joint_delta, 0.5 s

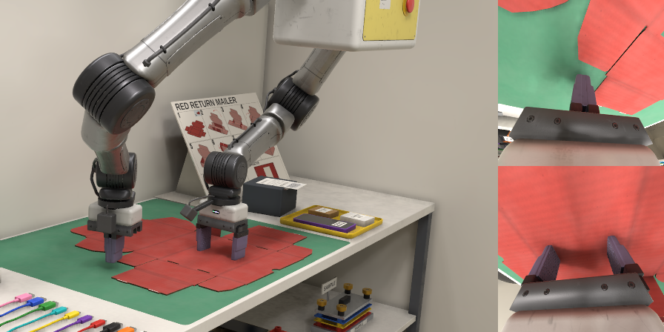R joints 34 5 -104 85 33 -74 8, 224 66 15, 0 0 -100, 100 -3 0, 80. L joints 26 49 -78 96 42 -60 -20, 336 284 27, 0 0 -100, -97 -25 0, 0. Torso joints 562. Camera -702 1506 546, 51 -84 -20, -85 -53 7

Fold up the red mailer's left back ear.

R493495497478495515496500 L494486498475494512497501 T499
